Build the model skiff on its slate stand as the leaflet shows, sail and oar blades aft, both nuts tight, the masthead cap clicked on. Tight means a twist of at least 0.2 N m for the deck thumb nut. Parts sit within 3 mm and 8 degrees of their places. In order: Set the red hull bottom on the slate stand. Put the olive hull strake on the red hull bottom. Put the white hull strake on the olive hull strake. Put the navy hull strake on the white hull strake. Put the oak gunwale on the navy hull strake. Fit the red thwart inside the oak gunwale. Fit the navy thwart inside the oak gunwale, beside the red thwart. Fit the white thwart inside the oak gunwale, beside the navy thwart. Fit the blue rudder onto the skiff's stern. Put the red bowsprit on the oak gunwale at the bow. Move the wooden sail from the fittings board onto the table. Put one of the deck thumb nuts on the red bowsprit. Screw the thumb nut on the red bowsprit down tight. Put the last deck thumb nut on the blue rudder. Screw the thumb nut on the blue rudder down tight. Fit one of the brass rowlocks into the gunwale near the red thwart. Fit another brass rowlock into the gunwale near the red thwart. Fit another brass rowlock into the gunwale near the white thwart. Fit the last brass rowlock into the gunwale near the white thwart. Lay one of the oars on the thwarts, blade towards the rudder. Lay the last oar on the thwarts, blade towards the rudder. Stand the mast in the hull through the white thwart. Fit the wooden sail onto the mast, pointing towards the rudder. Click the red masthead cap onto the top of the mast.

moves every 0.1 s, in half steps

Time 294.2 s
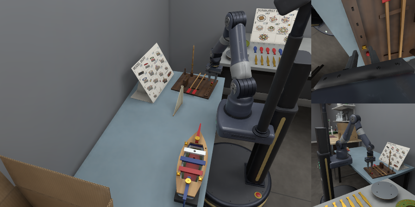C540 R597752606500600499411500545034e605622560

R504506517
R500502506
hold
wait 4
R500500497
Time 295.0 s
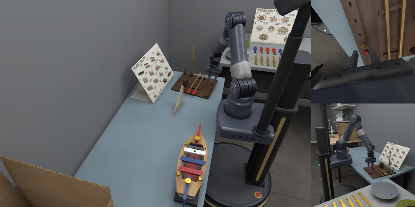C540 R597753607500600500411500545034e605623561

hold
hold
hold
R500520497498502499500
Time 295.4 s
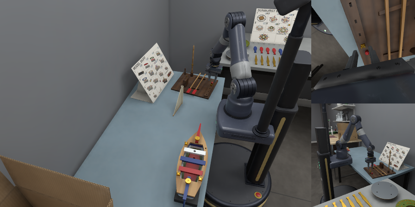C540 R597753607500600500411500545034e605623561

R500540497
R498548499
R500544500
R500526500
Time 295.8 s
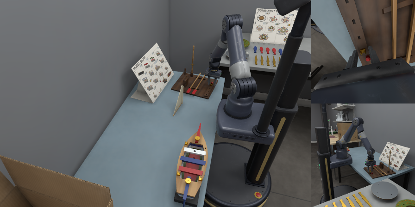C540 R597763607501600499411501545034e603629568

hold
hold
R500498497500500500466
hold
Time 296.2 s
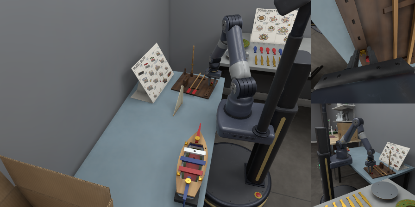C540 R597764606501600499411501545024e603630568

hold
R500500500
hold
hold
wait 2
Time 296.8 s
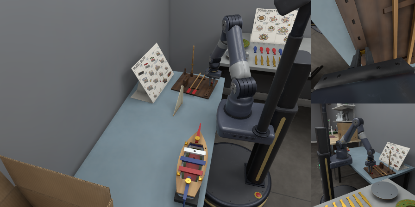C540 R597764607500600499411501545015e603630568

R498480496
R493462486
R481454455500498500500
R466456423
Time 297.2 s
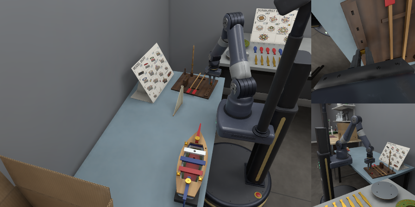C540 R594756600501600499411501545015e603624562

R456462404500498500500
R452468393499496502500
R452472390499496502500
R452474387499496502500
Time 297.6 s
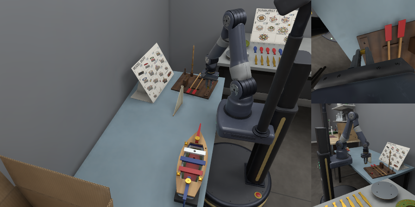C540 R583749577501600500410501543015e598615546

R453474389
R455472387499496502500
R456472388
R458474387497498500500
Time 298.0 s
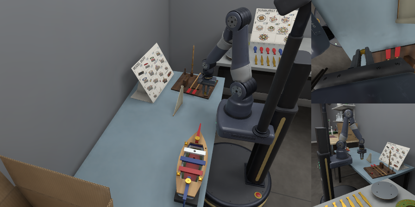C540 R574743553501600500409501540015e597608528

R460474384497496500500
R462474385499496502500
R463472384499496502500
R466472383
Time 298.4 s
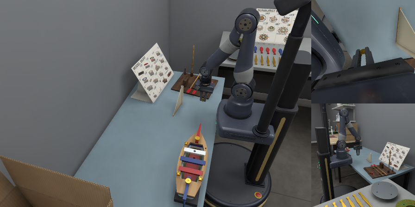C540 R566737528501600501407500538015e603605512

R469472383497496500500
R471472383
R474474383497498500500
R476474381496496502500
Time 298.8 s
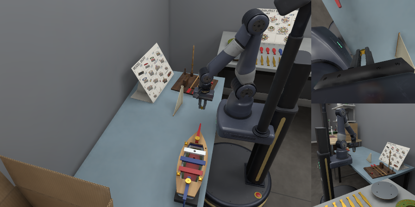C540 R560731502501600501407500535015e609604506

R480472380
R484472381497498500500
R488472379498496499500
R491472382
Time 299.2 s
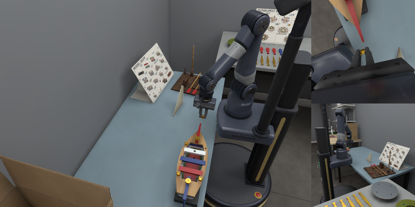C540 R557725477500600501406500533015e608604503

R492472377496496499500
R494474379
R494478381498498499500
R494484381498496499500
